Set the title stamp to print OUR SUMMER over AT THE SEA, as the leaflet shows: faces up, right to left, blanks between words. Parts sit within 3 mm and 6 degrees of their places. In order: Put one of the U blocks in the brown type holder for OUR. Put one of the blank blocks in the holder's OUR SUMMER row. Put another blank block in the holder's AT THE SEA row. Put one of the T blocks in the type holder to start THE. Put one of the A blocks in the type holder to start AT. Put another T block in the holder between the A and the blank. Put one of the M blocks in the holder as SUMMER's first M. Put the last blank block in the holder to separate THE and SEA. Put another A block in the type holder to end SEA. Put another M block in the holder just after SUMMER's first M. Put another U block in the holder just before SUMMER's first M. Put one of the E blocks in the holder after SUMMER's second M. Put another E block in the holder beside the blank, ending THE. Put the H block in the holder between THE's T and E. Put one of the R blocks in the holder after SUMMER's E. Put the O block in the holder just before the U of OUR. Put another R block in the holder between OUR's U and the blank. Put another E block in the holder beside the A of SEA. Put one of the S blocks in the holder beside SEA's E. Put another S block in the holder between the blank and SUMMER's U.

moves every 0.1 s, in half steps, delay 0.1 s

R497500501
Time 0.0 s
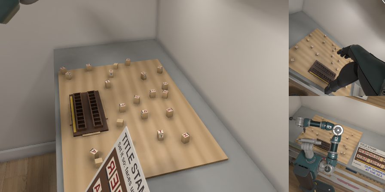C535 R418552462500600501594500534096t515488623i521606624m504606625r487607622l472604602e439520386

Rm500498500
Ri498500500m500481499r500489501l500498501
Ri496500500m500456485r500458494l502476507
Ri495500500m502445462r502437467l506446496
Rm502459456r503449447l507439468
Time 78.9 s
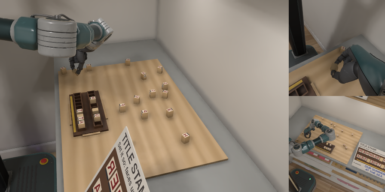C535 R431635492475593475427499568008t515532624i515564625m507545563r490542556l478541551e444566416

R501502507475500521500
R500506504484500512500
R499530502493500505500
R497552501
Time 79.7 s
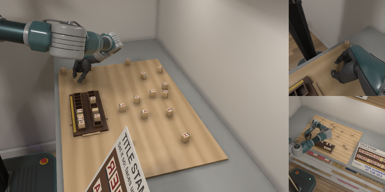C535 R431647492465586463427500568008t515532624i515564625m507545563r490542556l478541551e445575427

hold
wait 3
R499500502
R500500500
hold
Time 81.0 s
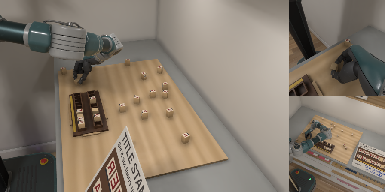C535 R432648492465586463427500568008t515532624i515564625m507545563r490542556l478541551e445575427

R497498501500500500500
hold
hold
R497500501
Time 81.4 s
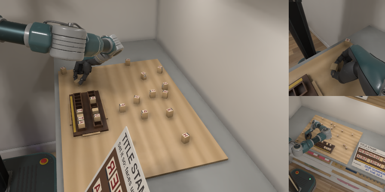C535 R432648492464586463427499568008t515532624i515564625m507545563r490542556l478541551e445575427

hold
hold
Rt502512496i501489496r500501499
Rt501505499i501495499r500501500
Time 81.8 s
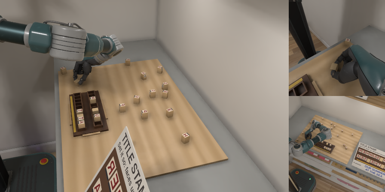C535 R432649492464586463427499568008t515532624i515564625m507545563r490542556l478541551e445576427

Rt500499500i501500500r500499500
Ri500501500r500499500
Rt500498500i500502500
Rt500498500i500502500
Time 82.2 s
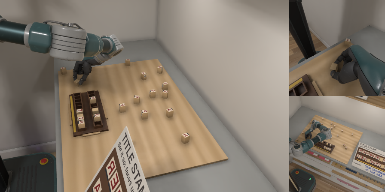C535 R432649492464586463427499568010t515530624i516565625m507545563r490541556l478541551e445575427

Rt500497500i500503500
Rt500496500i500502500m500499502r500500501l500499501
Ri500501500m500499505r500500504l501498503
Rm499499506r500501505l500498505
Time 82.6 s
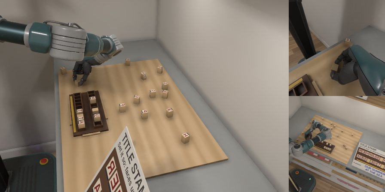C535 R432649492465586463427499568015t515527624i515568625m507545564r490541557l478541552e445575427

Rt500499500m499500506r500499506l500500504
R497488501t500496500i499503500m499500506r500500504l500500502
R497474501m500500502l501500502
R497464501501500498500m500500502r500500502l500500502
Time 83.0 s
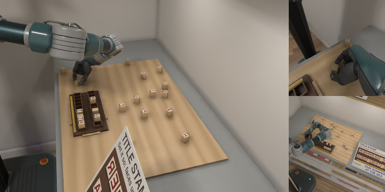C535 R432648492464586463427499568017t515525624i515569625m506544570r490541563l478540556e445575427

R497462501502500496500i500501500m500500502r500500502l500500502
R497462501506500492500l500500502
R496464498514500487500m500500502r500499501
R496474495519502481500r500499501
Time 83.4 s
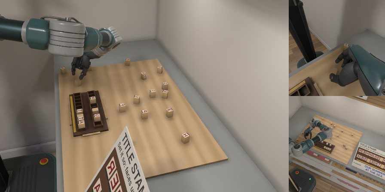C535 R432640492467588465427500568021t515522624i515572625m506544573r490541565l478539559e445570424

R494488494524502477500
R494496494528500474500
R493498496528500474500
R493504496526500477500
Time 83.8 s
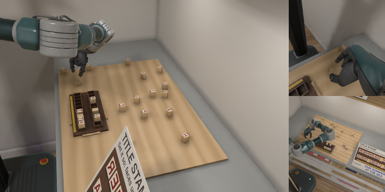C535 R432637491485598484427500568021t515522624i515572625m506544574r490540566l478539559e442565409

R495510497522500480500
R496516498517502484500
R496520498510500490500
R496516500505500496500
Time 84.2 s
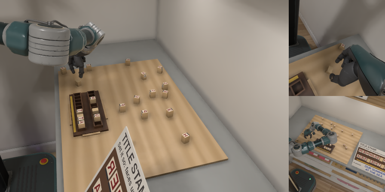C535 R432639491498600498428500569021t515522624i515572625m506544574r490540566l478539559e440566403

hold
hold
R497510501
R496522500501498498500t500503500i500497500
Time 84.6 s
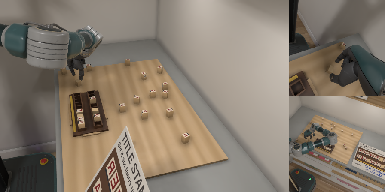C535 R431641491500600500428500569021t515522624i515572625m506544574r490540566l478539559e439567402

R496528500t500505500i500495500
R495528502t500505500i500495500
R496518503t500505500i500495500
R497508501t500504500i500495500
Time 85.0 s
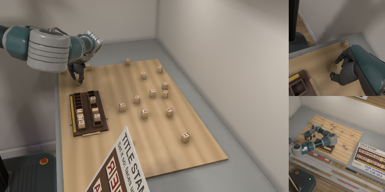C535 R431647491500600500427500568015t515526624i515568625m506544574r490540566l478539559e439570403

R497502501t500504500i500495500
Rt500504500i500495500
R497496501t500501500i500498500
R499492502t501506498i501493498m500500499r500500499l501500499
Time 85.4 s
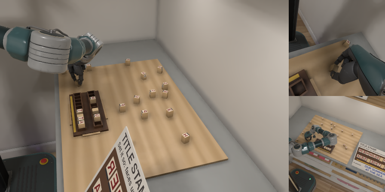C535 R431648491500600500427500568009t515530625i515564626m506544574r490540566l478539559e439571403

R499480502t501511496i502488496m500500497r500500497l501500497
R497468501t501514495i502486495
R498456495500496500500t501514496m500500497r500500497
R501450485500488500500t501515496i502487496m500500497r500500497l501500498
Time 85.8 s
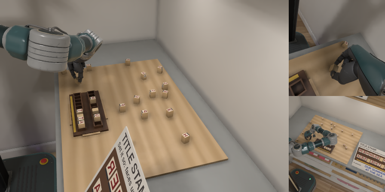C535 R431642491501600500427500568008t515530624i515562625m506544571r490540563l479539557e439568401

R506454467500474500500m500500497l501501498
R511462447500460500500m500500497r500500497l500500498
R513472425499444502500m500500497r500500497l500500498
R517482409497432501500e492486482
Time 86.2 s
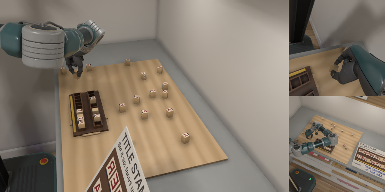C535 R433634484501600501416500554007t515531624i516562625m506544568r490540561l479540555e438565398

R519492401498428499500i502486495m500500497r500501498l500501498e490486481
R518498403500428500500
R517508414499436502500t502514496m500500497r500501498l500501498
R513518430497446501500
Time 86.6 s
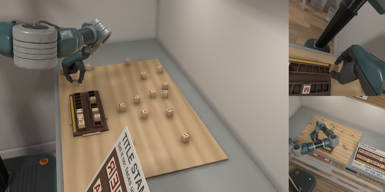C535 R437632463501600502400501505008t515531624i516562625m506544565r490540558l479540552e435563393

R509526450496462498500
R505528469498476499500m500501499r499502499l500501499
R500530487497488501500
R499532497498496499500
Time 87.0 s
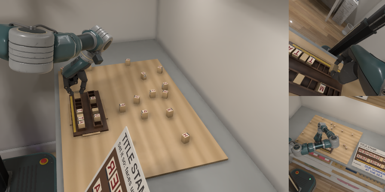C535 R439637451500600501403500474008t515531624i515562625m507545563r490542556l478542551e434565391

R497520501
R497506501
hold
hold
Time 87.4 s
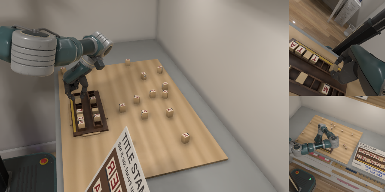C535 R439641451501600501404501473008t515531624i515562625m507545562r490542556l478542551e434566392

R497500501
R499504502496502500500
R499506502495504502500
R499508502
R497510501
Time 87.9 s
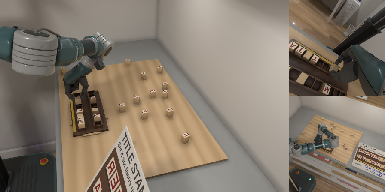C535 R439642451500600498403499475008t515531624i515562625m507545562r490542556l478542551e435567393

R497510501
R497510501
R497510501
R497510501
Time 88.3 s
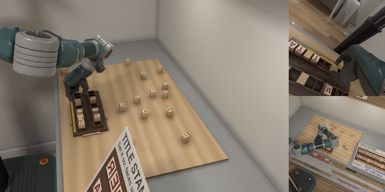C535 R439644451500600498403499475008t515531624i515562625m507545562r490542556l478542551e435568393

R499510502
R499508502
hold
R497498501
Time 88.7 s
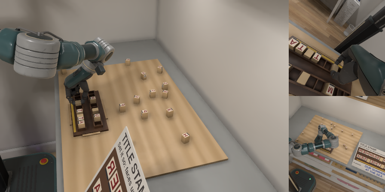C535 R439646451500600498403499475008t515531624i515562625m507545562r490542556l478542551e435569394

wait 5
Rt501507498i501493498
Rt499500500i500499500
Rt500499500i500501500
Rt500498500i500501500
Rt500498500i500502500
Rt500498500i500503500
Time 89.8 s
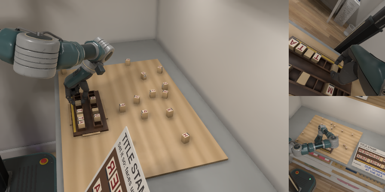C535 R439646451500600498403499475011t515528624i515564625m507545562r490542556l478542551e435568393

Rt500498500
Rm500499504r500500503l500499503
Ri500501500m500498507r500499504
Rt500499500i500501500m500498508r500498507l501498506
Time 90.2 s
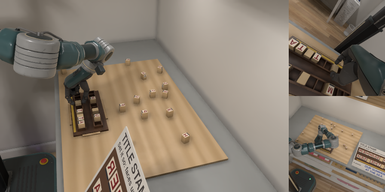C535 R439646451500600498403499475014t515526624i515567625m507544564r490542557l478541552e435568393

R498492504t500495500i500504500m500500505l500499503
R499476502m500501504r500500504l500500503
R501464503500498500500m500500502r500500502l500500502
R505462507500492500500m500500502r500500502
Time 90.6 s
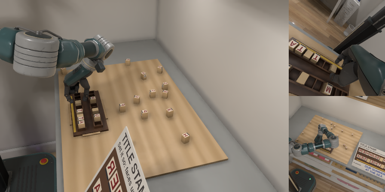C535 R440643451500600498403499475020t515522624i515571625m507544572r490541564l478540557e435568393

R518462521500482500500m500500502
R537462536500466500500r500500502l501500501
R557466551500450500500
R573474567500434500500
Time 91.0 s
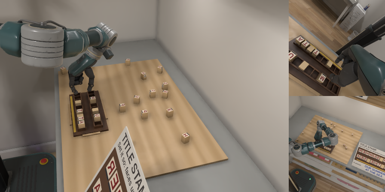C535 R448634458500600499412499452021t515522624i515571625m507543574r490540566l479540559e440564403

R580484575500426500500l500499501e536442631
R584492577501424498500e527452628
R586494576500422496500
R583502574501422498500
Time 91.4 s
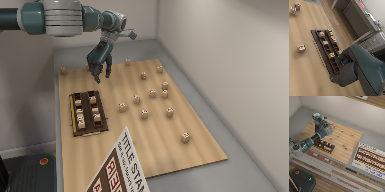C535 R466631474500600499452500412021t515521624i515571625m507543574r490540566l478539559e446557430

R585502575500424500500
R586502576500424500500
R585500578501422498500
R584500577501422498500
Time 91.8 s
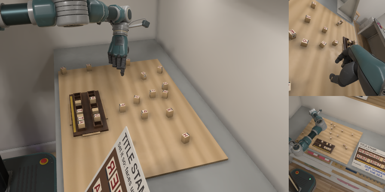C535 R483632488499600500500500400021t515521624i515571625m507543574r490540566l478539559e446557445

R578510569501428498500
R567526561503438499500
R552538546503452499500
R533546531502468496500
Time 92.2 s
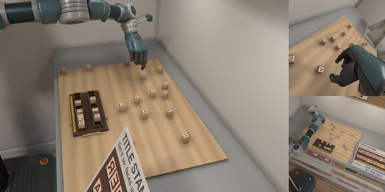C535 R501636504498600500551501414021t515521624i515571625m507543574r490540566l478539559e443562460

R517538518502482496500
R506518506501492498500
hold
hold
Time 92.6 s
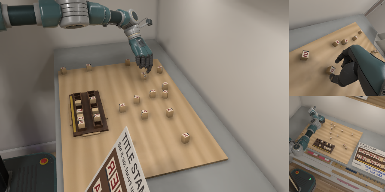C535 R503641506499600500559500419021t515521624i515571625m507543574r490540566l478539559e442565463

hold
hold
R494512499
R489524499501502498500t500502500i499497500
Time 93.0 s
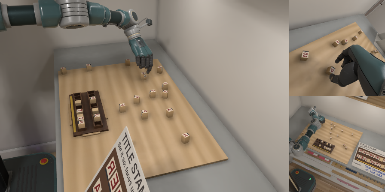C535 R503642506500600500558500419021t515521624i515571625m507543574r490540566l478539559e442565462

R492528498t500505500i499495500
R496522500i500495500
R496514500t500504500i500494500
R496508500t500504500i500494500
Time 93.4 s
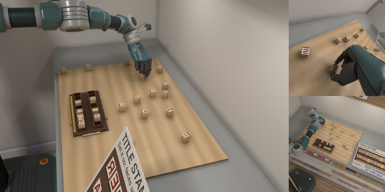C535 R502647505500600501558500418014t515526624i515567625m507543574r490540566l478539559e442568463

R497502501i500494500
Rt500504500i501494500
R497496501t500501500i500496499
R497492501t501507498i502492497m500500499r500500498l501500499
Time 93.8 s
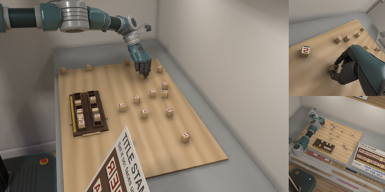C535 R502647505500600501558500418010t515528625i515562626m507543574r490540566l478539559e442568463

R497478501t501513496i502487495m500500497r500500497l501500497
R496466500t501515496
R490456497498506499500t502515496i502487496m500500497r500500497l501500497
R484448491498512499500m500500497r500500497l501501497
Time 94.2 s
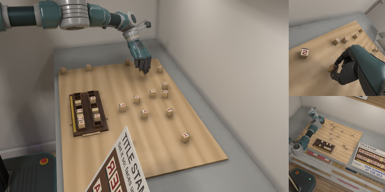C535 R502641505501600500556500417008t515529624i516561625m507544571r490540563l479539556e442564461

R467446482499526502500m500500497
R448448470499542502500m500500497r500500497l500500498
R427460458500558500500m500500497l500500498
R411474450500570500500
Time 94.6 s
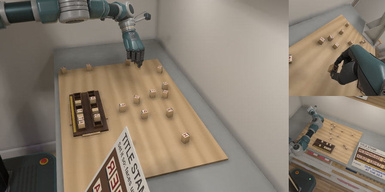C535 R494631500501600500536500407008t515529624i516561625m507544568r490540560l479540554e443559457

R404486446499576502500m500500497r500501497l500501498e508494455
R404496446499576502500e508494452
R406500447499576502500e504480450
R406500447499578502500m500501498r500501499l500501499e501466448
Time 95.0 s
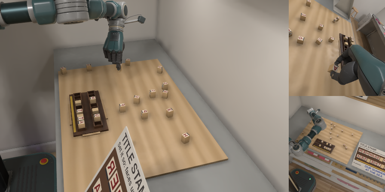C535 R474629489501600501482501402008t515529624i516561625m507544565r490541557l479540552e445555446

R403498448499578502500e500480432
R403498448499578502500e499494418
R404500446501578503500r499501499l500501500e494500406
R405502449501576503500
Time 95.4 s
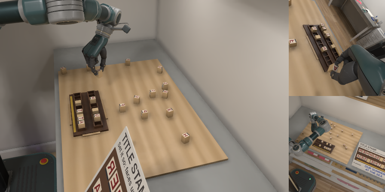C535 R451629476501600500426501433009t515529624i516561625m507545563r490542557l478542551e445550426

R415514455499566502500e485520406
R430526465499556502500
R450536475501540503500
R467536485501524503500
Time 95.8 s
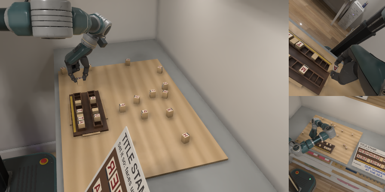C535 R436633468501600500405501468009t515529624i516561625m507545563r490542556l478542551e442554409

R483536493499512502500
R494532499
R497520501
R497506501
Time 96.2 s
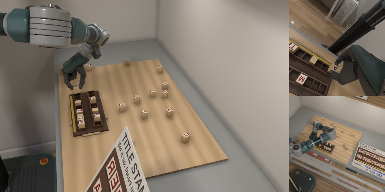C535 R435640467500600499404500473009t515529624i516561625m507545563r490542556l478542551e441557408

hold
hold
R498498504502502501500
R497498505
R496502507503504499500
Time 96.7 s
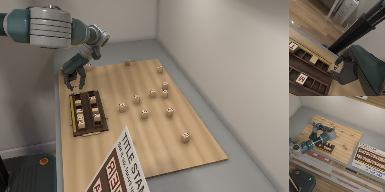C535 R435640467500600500403500474009t515529624i516561625m507545563r490542556l478542551e441558408

R497506505
R497510501500500500500
R497512501
R497512501
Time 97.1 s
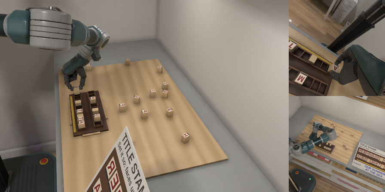C535 R434641467500600501403500475009t515529624i516561625m507545563r490542556l478542551e442558408

R497510501
R497510501
R497510501
R497510501
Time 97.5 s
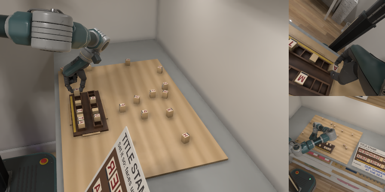C535 R434644467499600501403500475009t515529624i516561625m507545563r490542556l478542551e442560408

R497510501
hold
R497498501
hold
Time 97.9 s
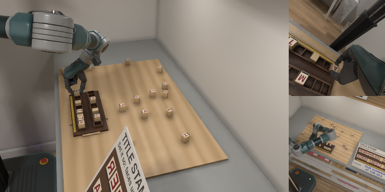C535 R434646467500600501403500475009t515529624i516561625m507545563r490542556l478542551e442561408

R499500502
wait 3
Rt503513497i502488496
Rt501506499i500495499
Rt500499500i500501500
hold
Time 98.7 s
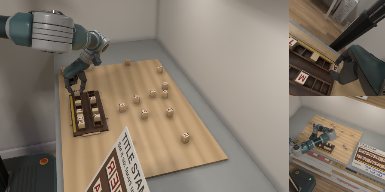C535 R434645468500600501403500475009t516529624i516562626m507545563r490542556l478542551e442561409

Rt500498500i500501500
Rt500498500i500502500
Rt500496500i500504500
hold
Rt500499500i500504500m500499505r500498503l500500502
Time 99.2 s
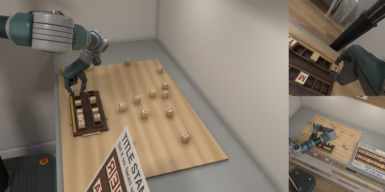C535 R434646467500600501403500475014t515526624i516565626m507545563r490542556l478542551e442561409

Rt500501500m500499506r500498506l501498505
Ri499502500m499500506r501498506l501497505
R497488501t499497500i499504500m499500506r500500503l501498505
R497472501t500497500m500500502r500500502l500500503
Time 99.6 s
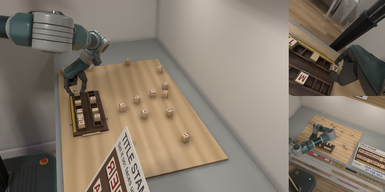C535 R434646467500600501403500475016t515525624i516568626m507544569r490540561l479540555e442561409

R494464506m500500502r500500502l500500502
R493462512502496501500t500499500m500500502r500500502l500500502
R484466530502490501500r500500502
R474472548504486502500m500500502r500500502
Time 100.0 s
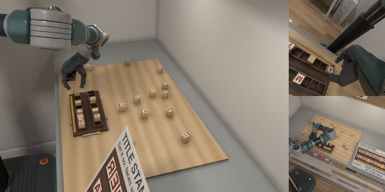C535 R434639469499600502403500474021t515522624i515572626m506544572r490540564l478540558e442558408

R463478569506478501500
R454484586508472502500m500500501
R449490595509470505500
R449496595509470505500e511510601
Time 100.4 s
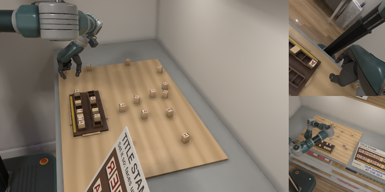C535 R427634483498600505409500459021t515522624i515572626m506544574r490540566l478540559e445557420

R449500595509470505500e505508600
R451500596509470505500
R454510586509472505500
R461522572507476504500
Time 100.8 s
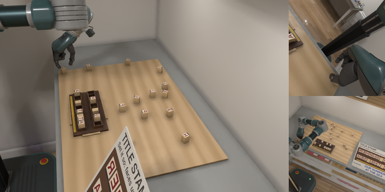C535 R416633504492599510421500439021t515522624i515572626m506543574r490540566l478540559e446559443

R472530553505482503500
R481536535504488502500
R491526518
R494510506
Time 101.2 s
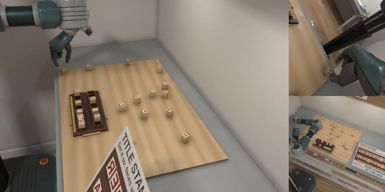C535 R409641517488598512431500428021t515522624i515572626m506543574r490540566l478540559e443566458

hold
R498500499500500500500
hold
R500508500
